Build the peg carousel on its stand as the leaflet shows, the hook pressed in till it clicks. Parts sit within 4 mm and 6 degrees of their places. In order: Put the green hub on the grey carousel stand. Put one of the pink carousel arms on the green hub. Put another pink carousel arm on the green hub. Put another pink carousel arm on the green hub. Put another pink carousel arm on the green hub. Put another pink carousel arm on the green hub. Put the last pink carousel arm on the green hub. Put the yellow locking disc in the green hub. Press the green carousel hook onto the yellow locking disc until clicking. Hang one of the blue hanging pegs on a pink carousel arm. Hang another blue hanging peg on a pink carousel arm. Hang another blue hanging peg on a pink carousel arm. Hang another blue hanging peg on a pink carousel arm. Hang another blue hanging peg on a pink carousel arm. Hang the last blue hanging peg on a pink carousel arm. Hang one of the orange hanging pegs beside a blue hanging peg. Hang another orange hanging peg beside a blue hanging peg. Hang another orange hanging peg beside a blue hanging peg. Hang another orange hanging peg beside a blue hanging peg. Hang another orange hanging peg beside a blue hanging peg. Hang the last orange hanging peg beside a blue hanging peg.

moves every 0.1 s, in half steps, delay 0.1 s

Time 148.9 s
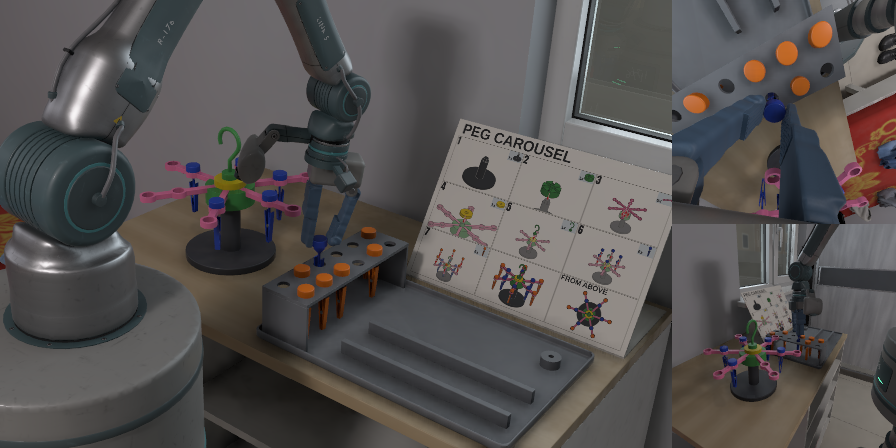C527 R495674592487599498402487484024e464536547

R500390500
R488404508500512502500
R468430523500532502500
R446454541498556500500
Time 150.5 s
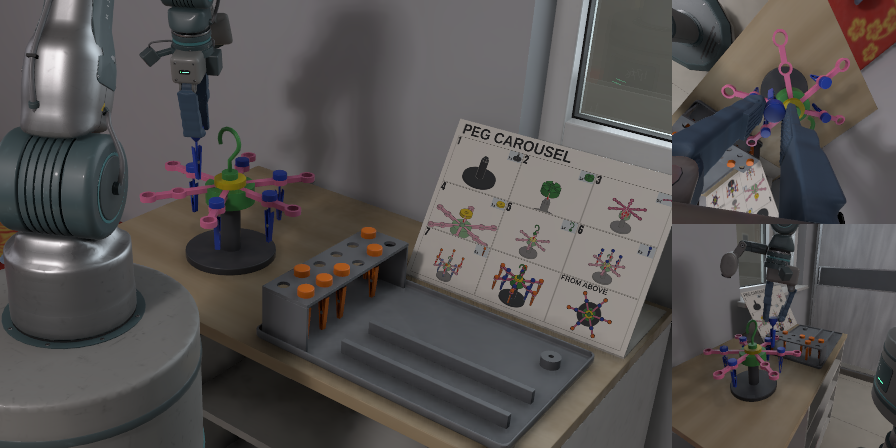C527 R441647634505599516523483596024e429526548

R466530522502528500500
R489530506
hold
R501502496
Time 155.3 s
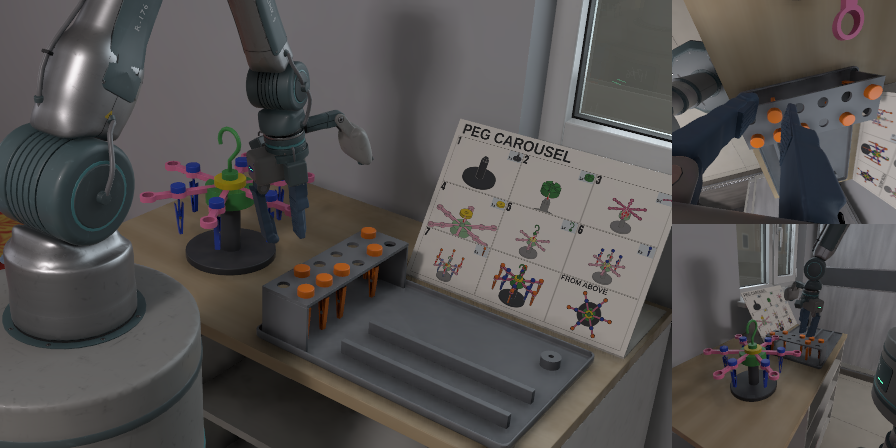C527 R493677587512599506593487535033e456531544

R523530476
R508514491
hold
hold
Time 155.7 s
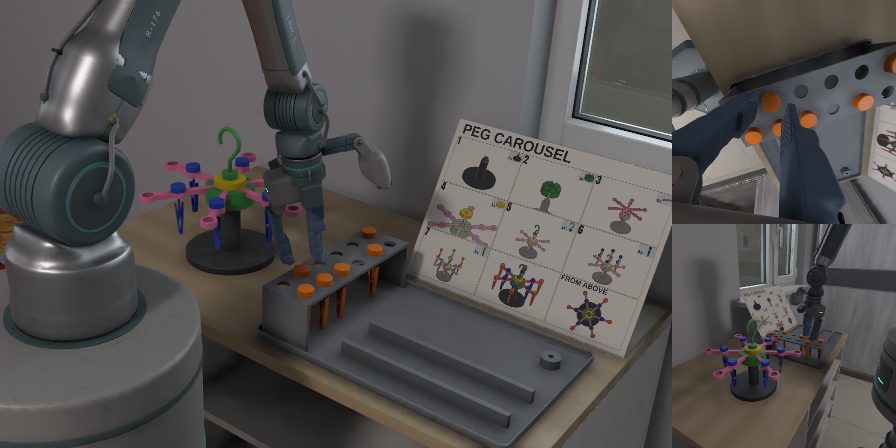C527 R496682584512599505594487533033e460534546

hold
hold
hold
R496498501
hold
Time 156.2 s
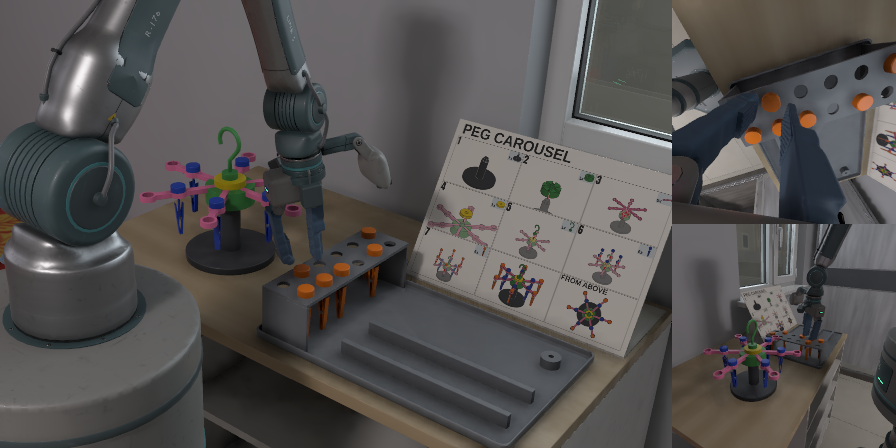C527 R496682584513599505594487533033e460534546

hold
hold
R498510500
R498524500
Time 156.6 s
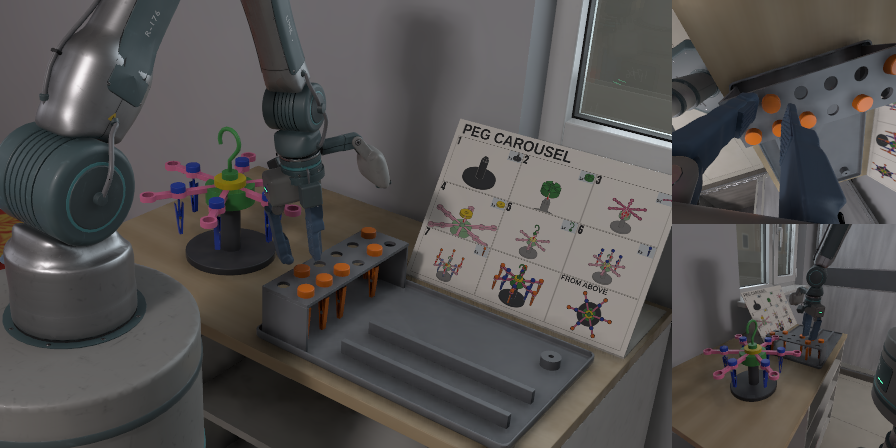C527 R496682584513599505594486533033e461534547

R498532500
R496528497
R496516497500500498500
hold
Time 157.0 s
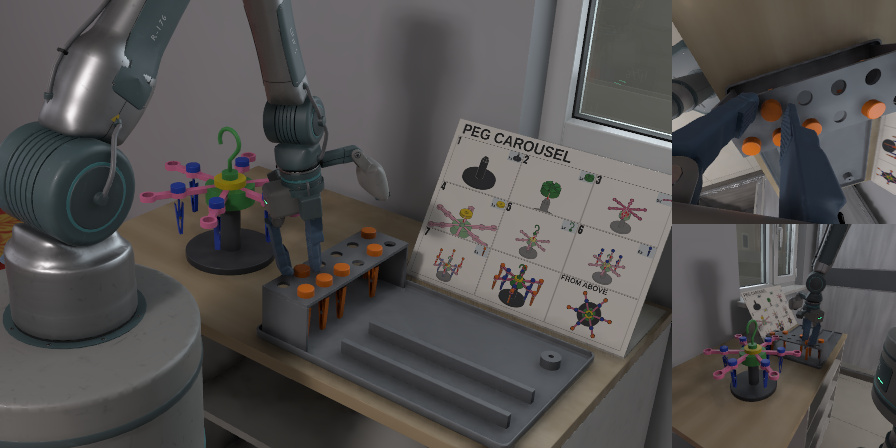C527 R496689584513599505594487533033e463538550

hold
hold
R498498500500500500490
hold
hold
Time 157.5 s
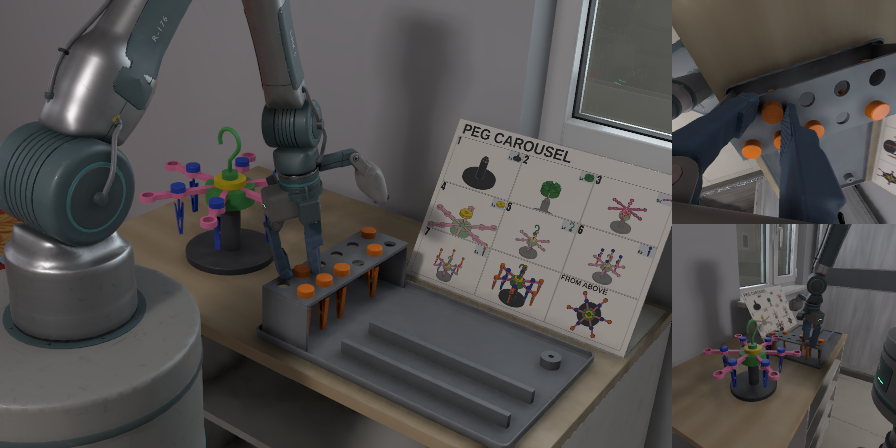C527 R496689584513599505593486533032e463538551

hold
R498492500
R498466500
R498434498
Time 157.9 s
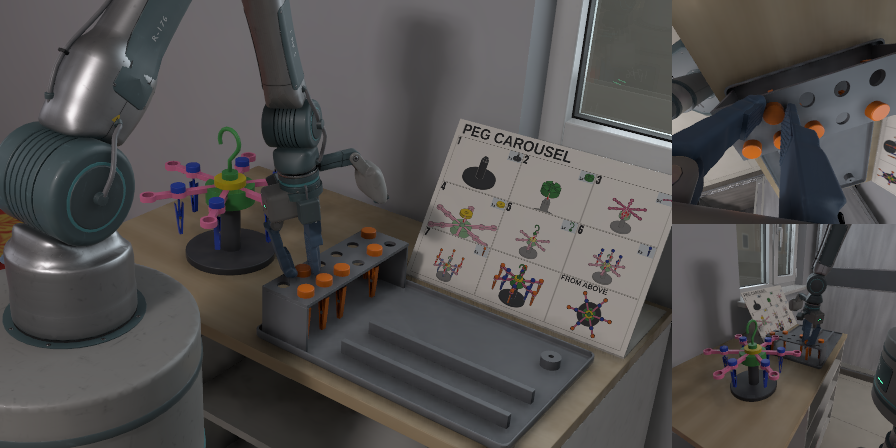C527 R496688584513599504593486533024e462536549

R498408498
R498396498
R498390500
R499396504500498500500
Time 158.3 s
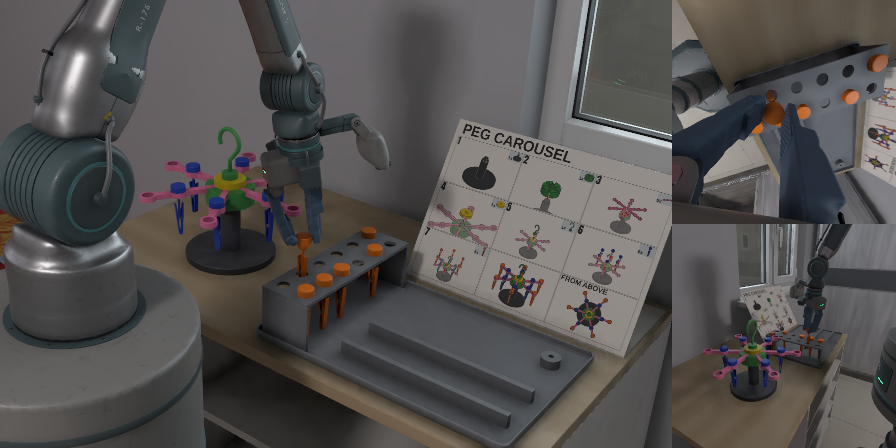C527 R496668584513599505593486533024e451525536

R497418526500490500500
R498442555500478500500
R498460591498462500500
R498466617500450500500
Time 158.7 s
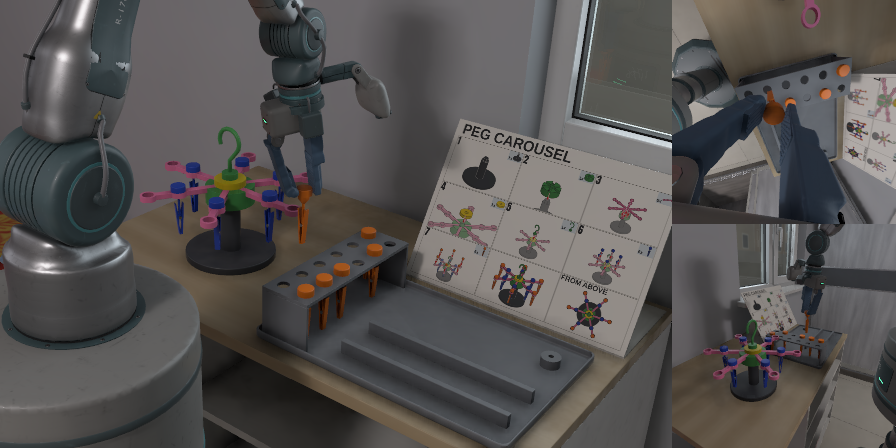C527 R495653592513599506589485543024e447523534

R495472631502446500500
R494476635502444498500
R494482637502444498500
R494486637504444499500
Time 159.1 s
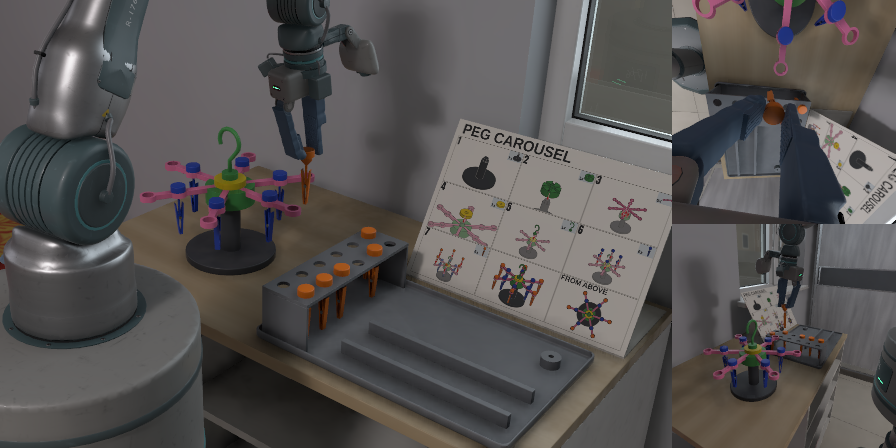C527 R494647620510599510565485575024e449530547

R496490637504442501500
R496496635504444501500
R495506621504452501500
R497516599506464499500
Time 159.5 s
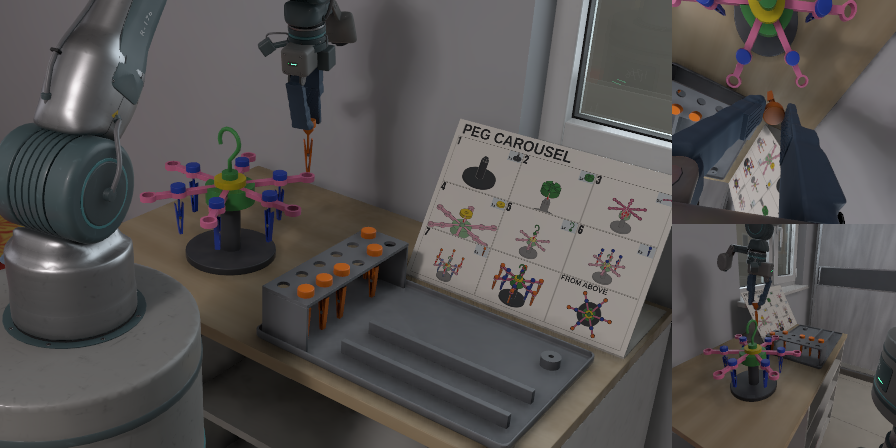C527 R493646649505599514530485594024e453543563

R497528560504480499500
R499534526
R501524506
hold
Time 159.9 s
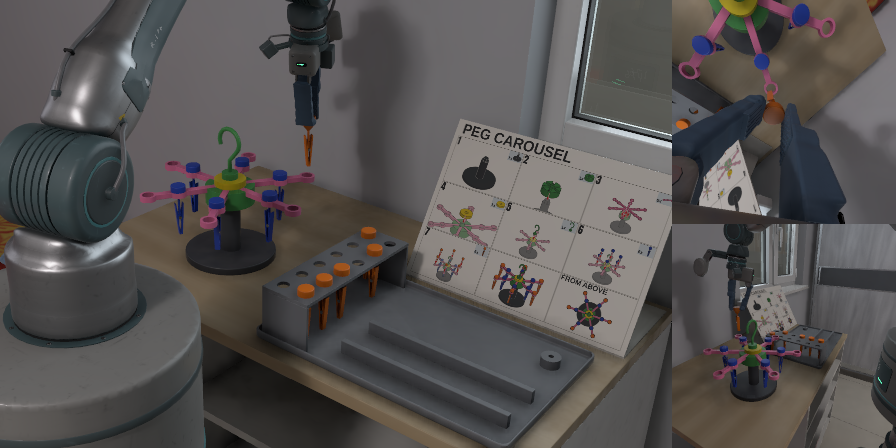C527 R492652660503599516518484597024e454550570

R501500496502500500500
hold
hold
hold
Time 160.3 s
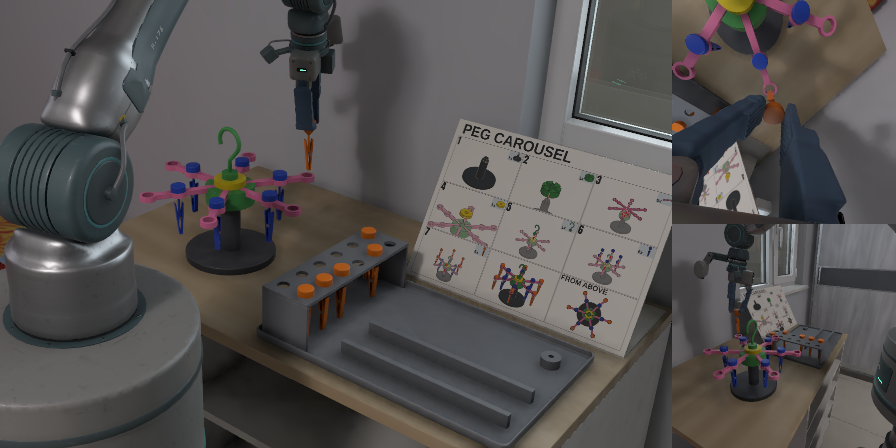C527 R493652660503599517518483597024e454550570

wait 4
R498510498500502502500
R496526497
R498548498500502502500
R498564498
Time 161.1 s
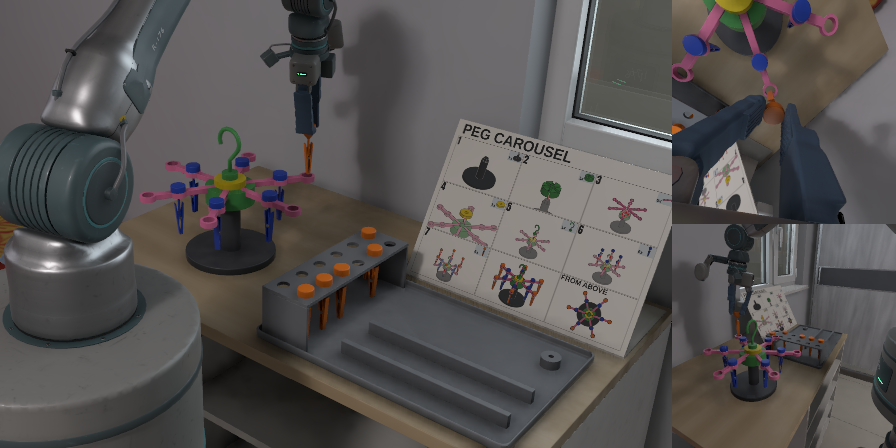C527 R492657660502599516519484597024e455552571

R498574498
R498572498
R498556498
R499540496
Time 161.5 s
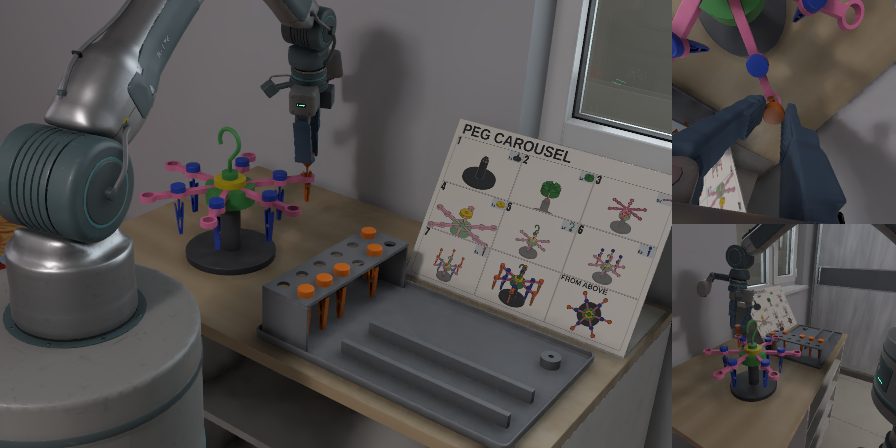C527 R492672660502599516519484597024e457559576

R499518496
R498504498
R500496500
hold
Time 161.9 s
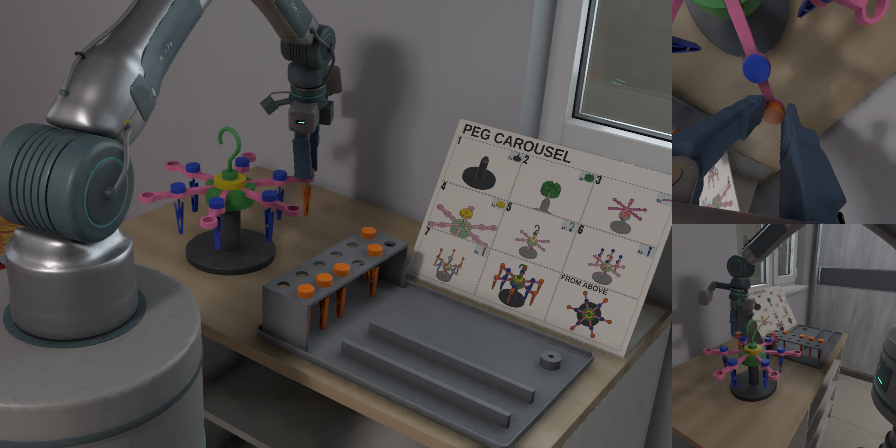C527 R492676660502599516519484597024e458560577

R500498498500500500509
hold
hold
hold
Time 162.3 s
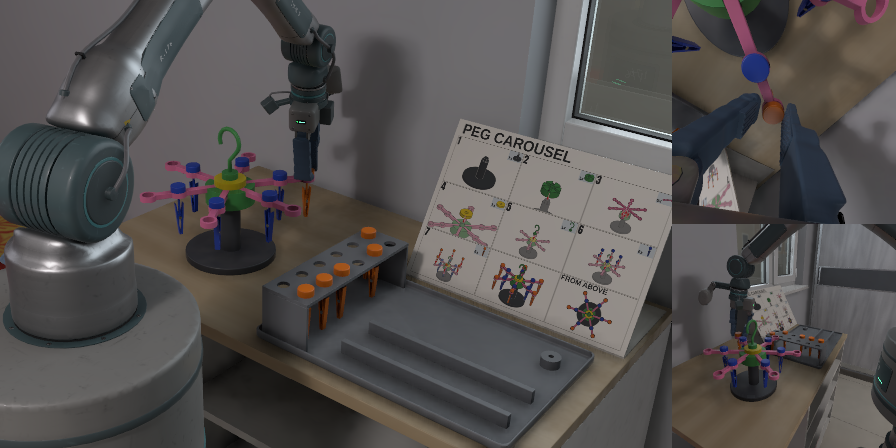C527 R492676660502599516519484597033e458560577

R498492498
R500466500
R502442498500502500500
R516442480500514500500
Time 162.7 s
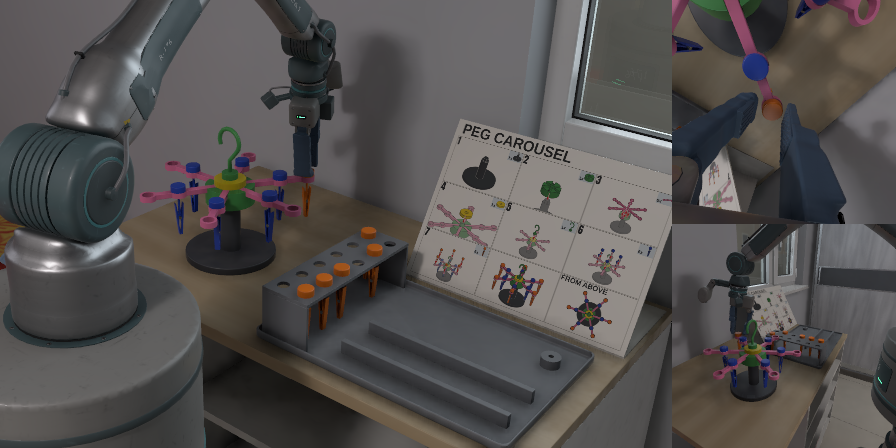C527 R493670660502599516520484597033e457557575

R532462457498530500500
R556488427498552500500
R574506403498568500500
R583520389498578500500
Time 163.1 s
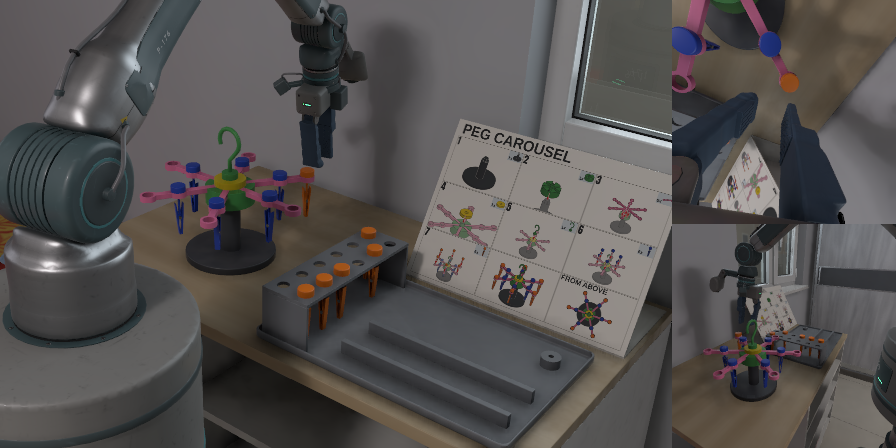C527 R504667647507599514552485584033e460551568

R585530387498580500500
R580542394496578499500
R570550405496572499500
R546552433496550499500
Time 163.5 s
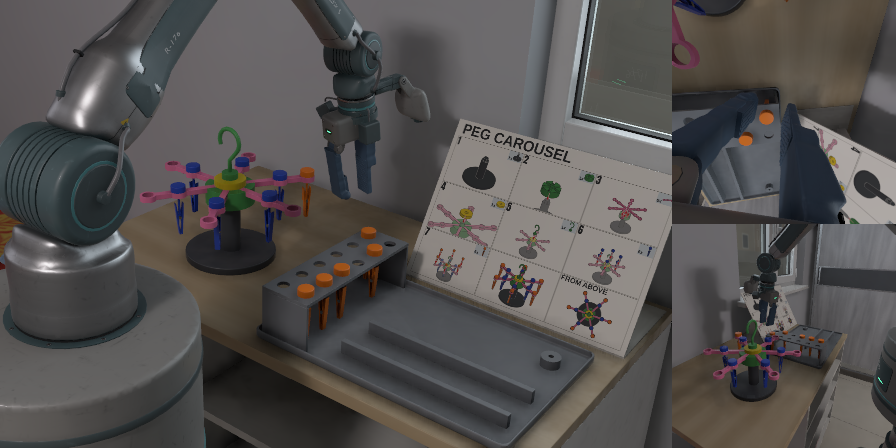C527 R521675625512599507589486543033e469550561

R525546460498526500500
R509526483
R501508494498502498500
hold
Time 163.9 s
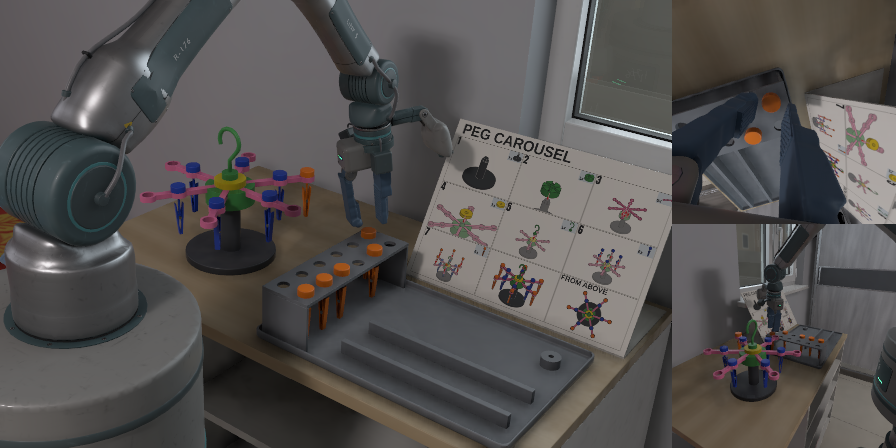C527 R525682620513599505594486533033e473553562

hold
hold
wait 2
R496496501
hold
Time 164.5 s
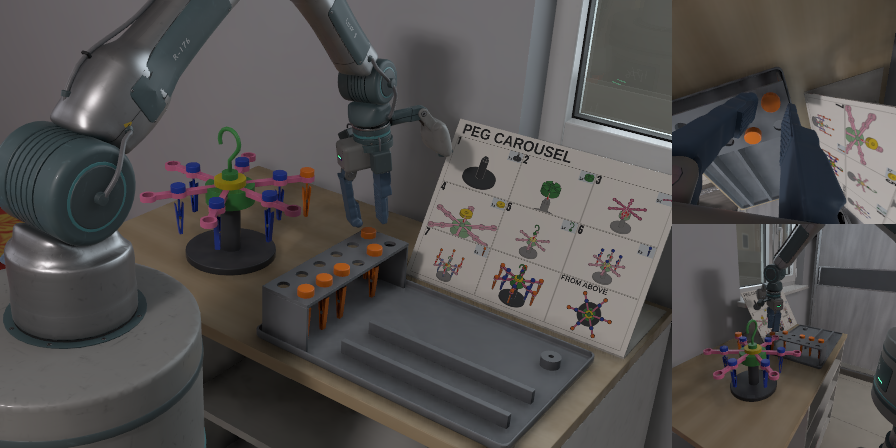C527 R525682620513599504594486533033e472553562

hold
hold
R498510500
R498524500
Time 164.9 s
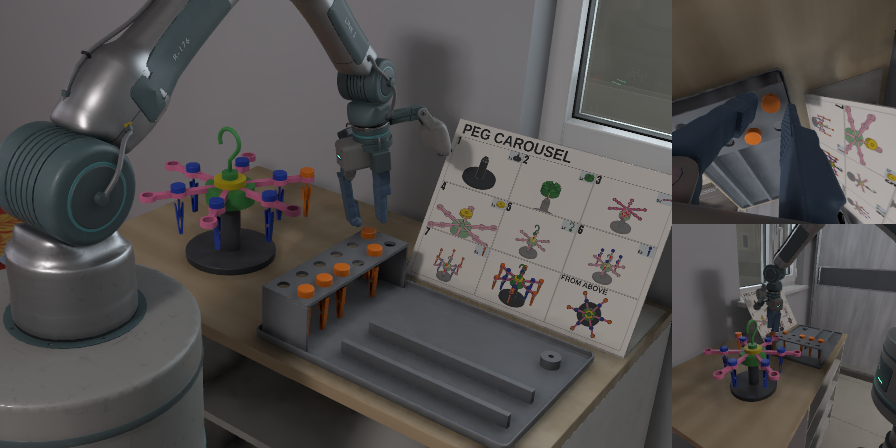C527 R524683620513599504593486533033e472554562

R496532499
R494528499
R494514497
R498502498
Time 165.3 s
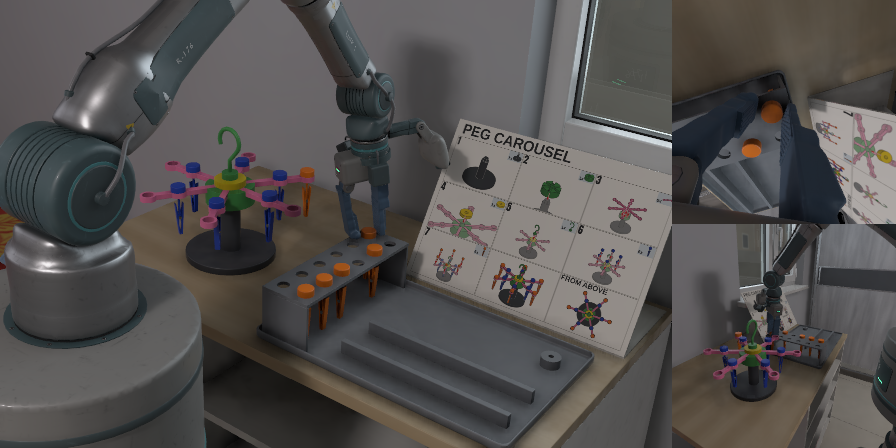C527 R524689620513599504593486533033e474557564

hold
hold
R496498499500500500490
hold
hold
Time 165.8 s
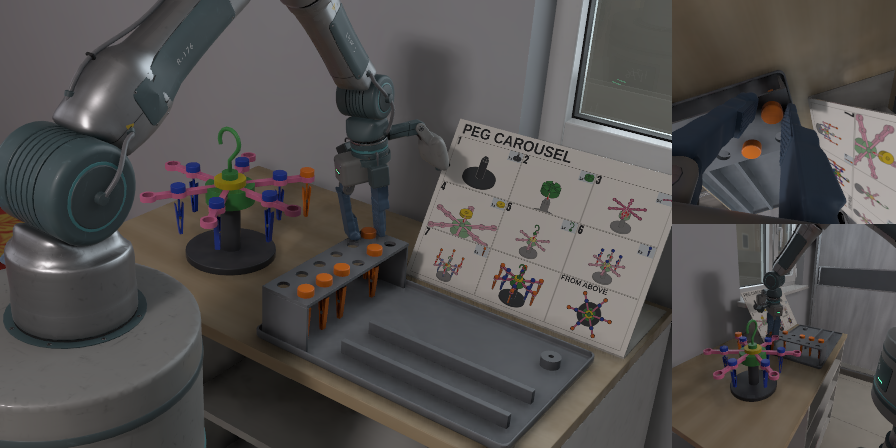C527 R524689620513599504593486533032e474557564

hold
R500492500
R498464498
R498432500
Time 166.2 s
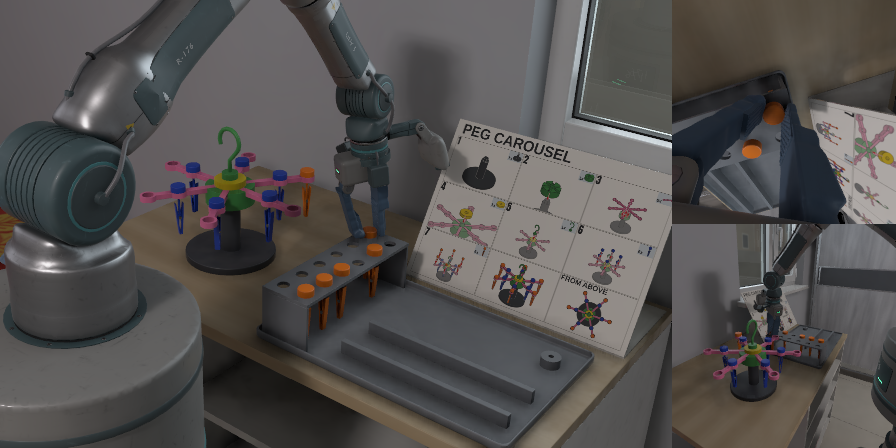C527 R524686620513599504593486533025e473555563

R498406500
R498396500
R498390500
R494392499500498500500
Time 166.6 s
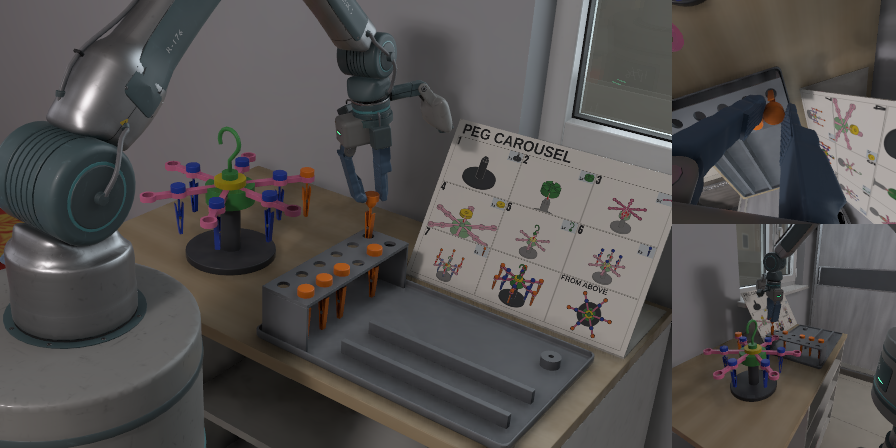C527 R524666620513599505593486533025e468545557

R473410501500492500500
R446432505500484500500
R413452511500472500500
R386460514500464500500
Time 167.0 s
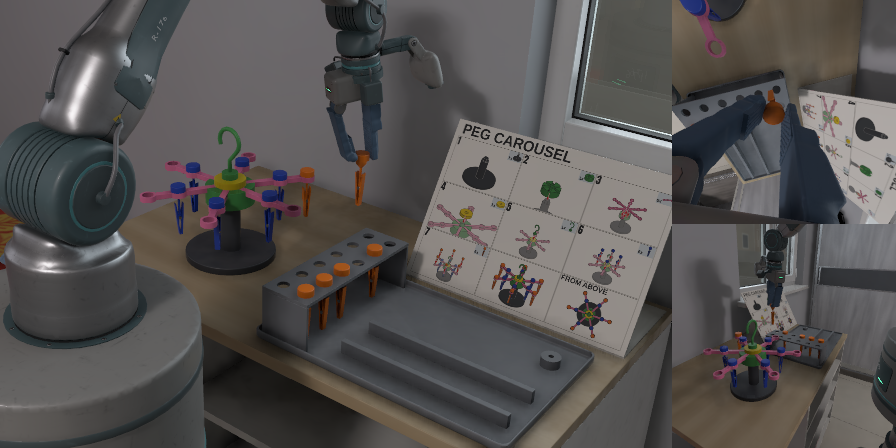C527 R514650621513599507589485544025e459536551

R369470515500460500500
R367476515500460500500
R367484517500460500500
R367488517502460500500
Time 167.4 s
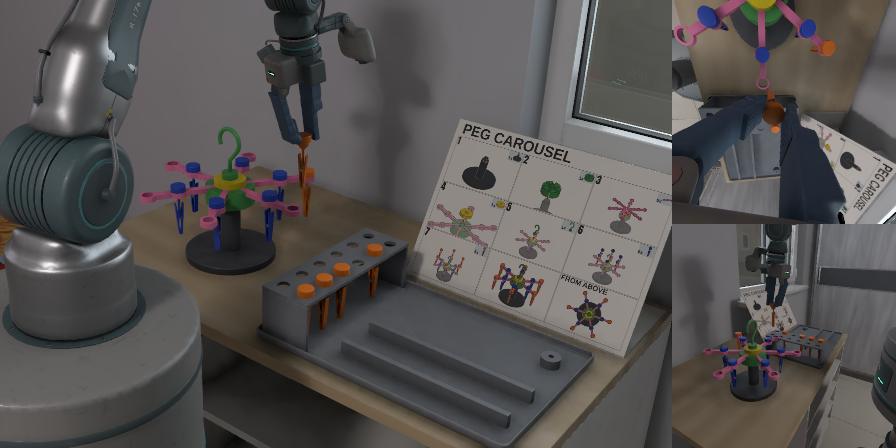C527 R486645625512599510572484567025e445528547

R365490517502458500500
R365492515502458502500
R365496515502460502500
R367500517502460502500
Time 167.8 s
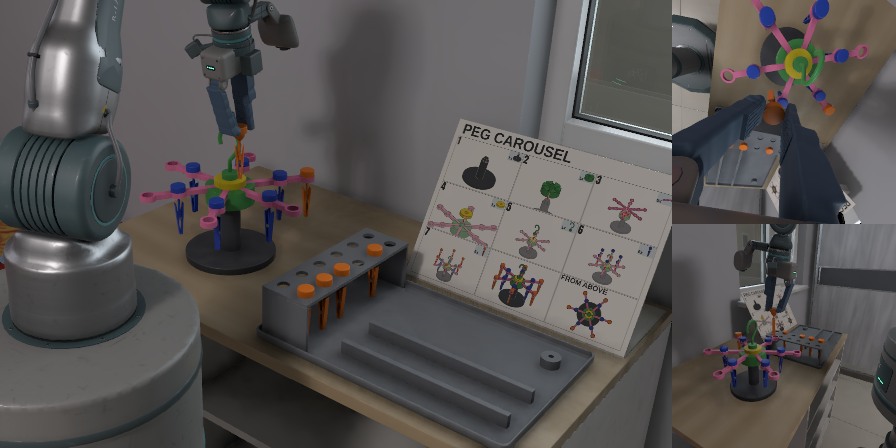C527 R458644628509599514549483586025e433525544

R365504517500460502500
R369508515500460502500
R382516514502468502500
R403522511502476502500
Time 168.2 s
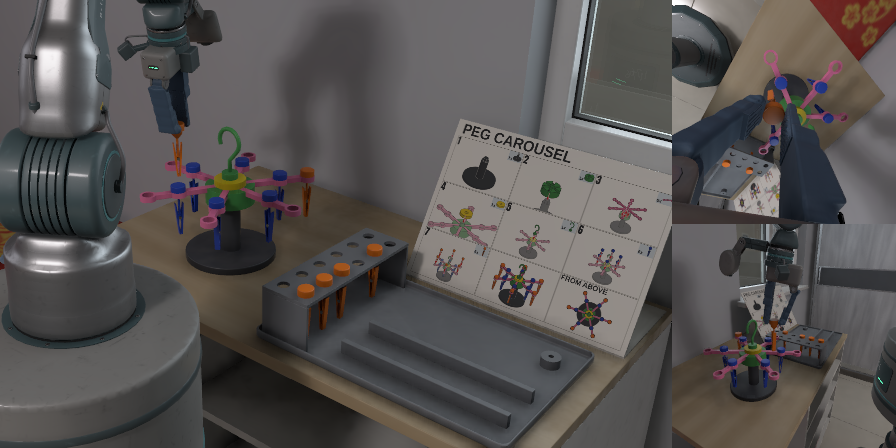C527 R431646632505599516524483596025e424525545

R438530505
R473534501502496502500
R494524499
hold
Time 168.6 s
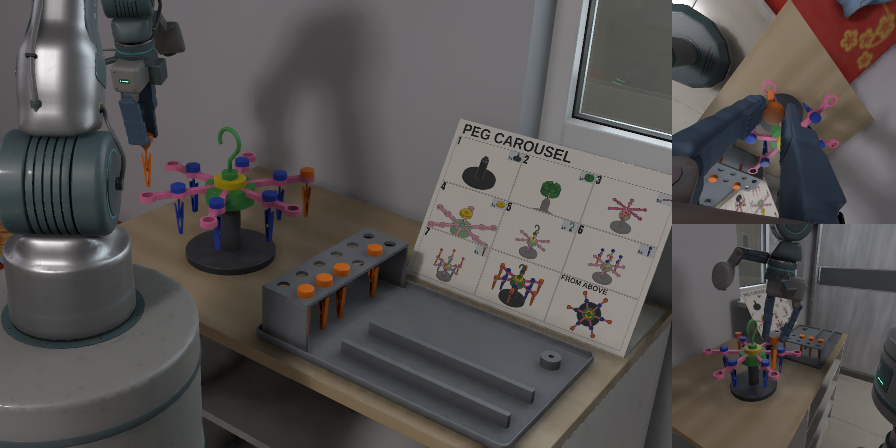C527 R422652633504599517519483597025e421527549

R500498498
hold
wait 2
R503498496
hold
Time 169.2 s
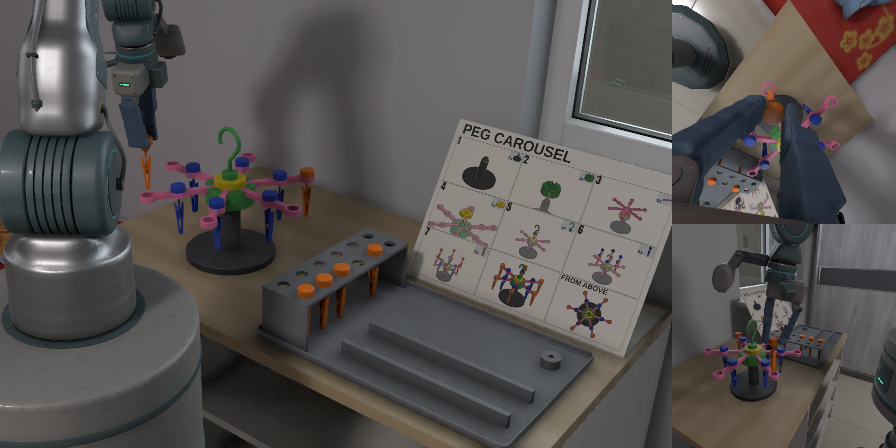C527 R422653633503599517519483597025e421527549

hold
R503496496
hold
hold
R499510496498500500500
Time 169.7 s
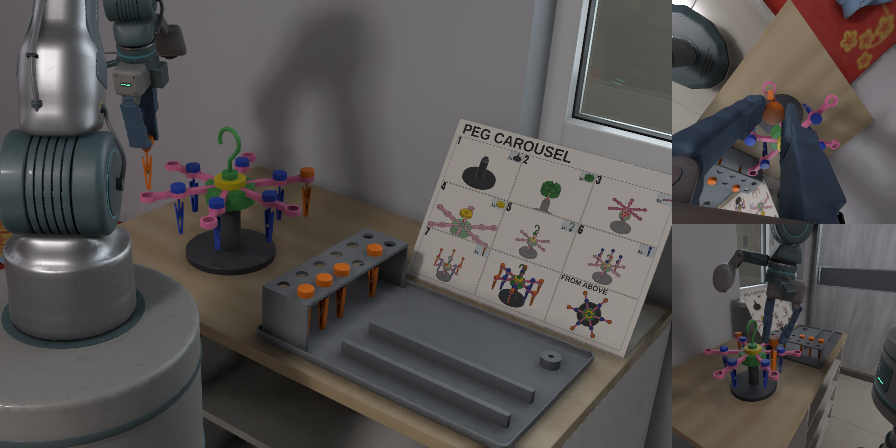C527 R422652633503599517519483597025e422527549

R499526496496500499500
R501550496
R501566496
R501574496
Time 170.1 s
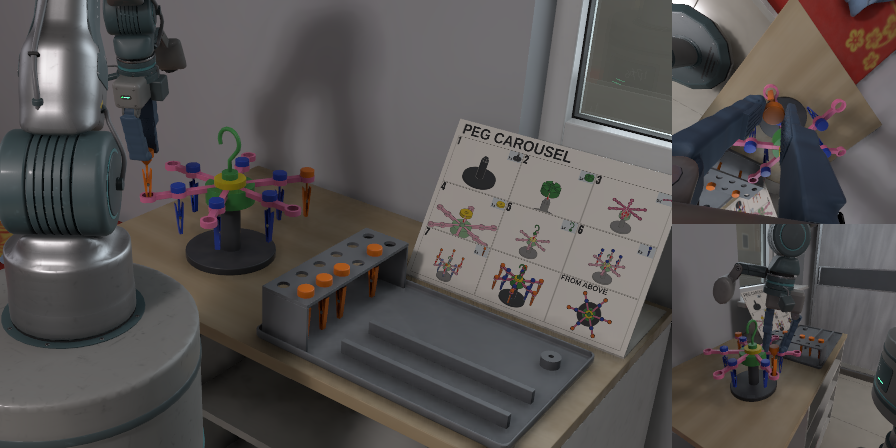C527 R422663632504599515519485597025e421531556

R501572496
R501558496
R501540496
R501518496
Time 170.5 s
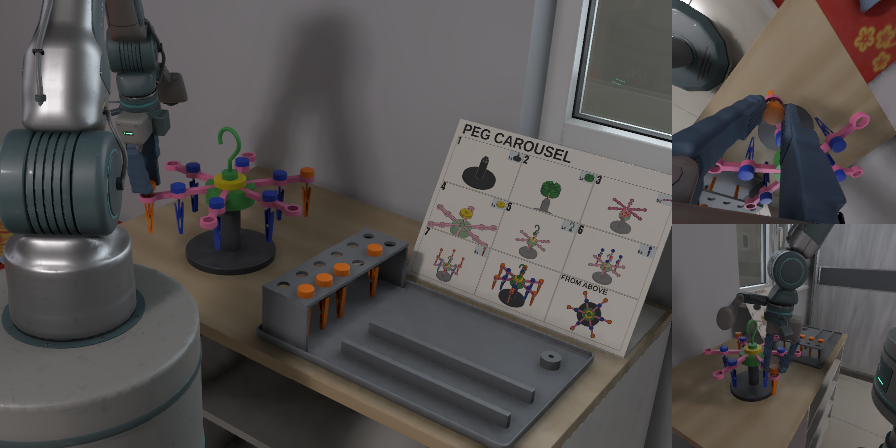C527 R422676632504599515519485597025e421537563

hold
hold
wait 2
R502496498500500500508
hold
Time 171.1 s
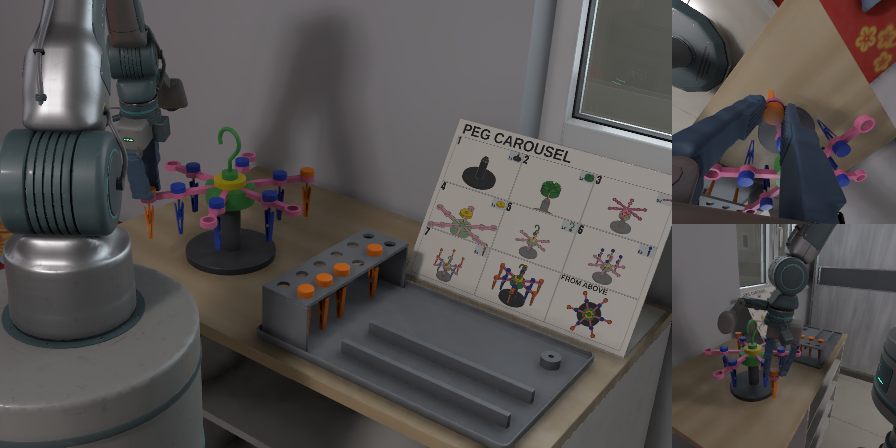C527 R422676632504599515519485597025e421537564

R500498498
hold
R500482498
R502452500
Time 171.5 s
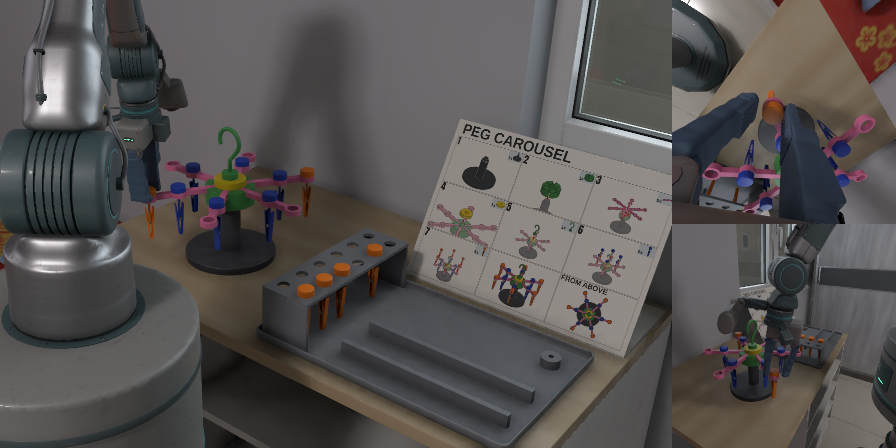C527 R422676632504599515519485597033e421537563

R515438497500504500500
R539450489500510500500
R573470478500518500500
R603482469500528500500
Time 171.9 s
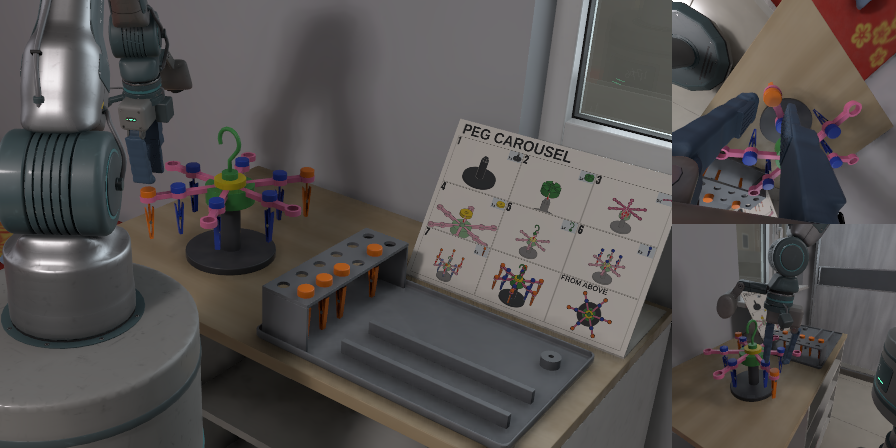C527 R428666631504599515523484596033e425532557

R622490463500536500500
R629496460498540500500
R631500460498540500500
R633502461500540500500
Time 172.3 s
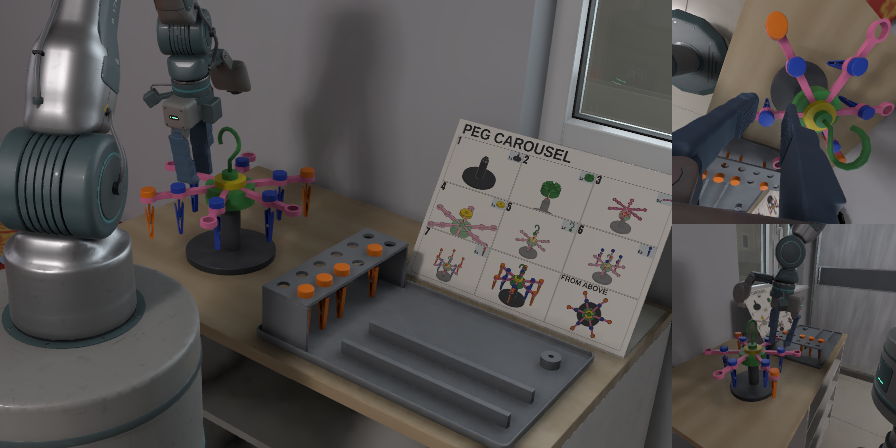C527 R453665624507599513548485587033e436530553

R633506459500538498500
R631508460498538498500
R631512462498540498500
R631516460498540498500
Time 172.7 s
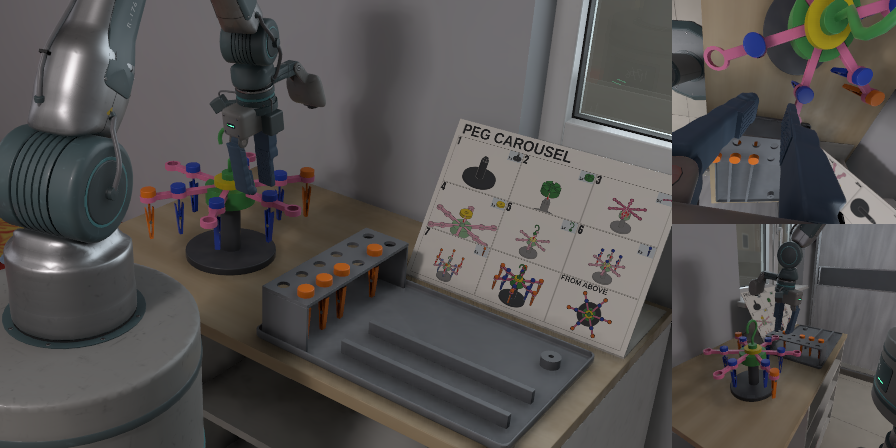C527 R481666617509599510570486570033e449533552

R629520460500540498500
R629522462500540498500
R624530463498538498500
R616538466498536498500
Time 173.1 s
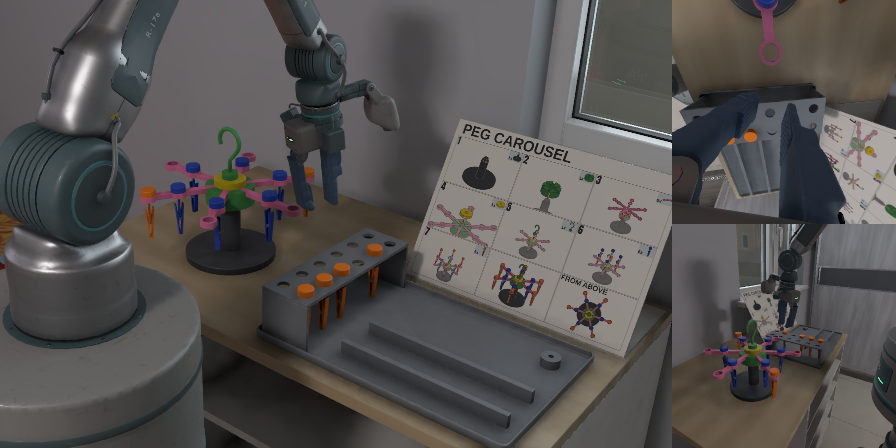C527 R509671609512599507587486547033e464539552

R590544473500528498500
R554546483
R524536492
hold
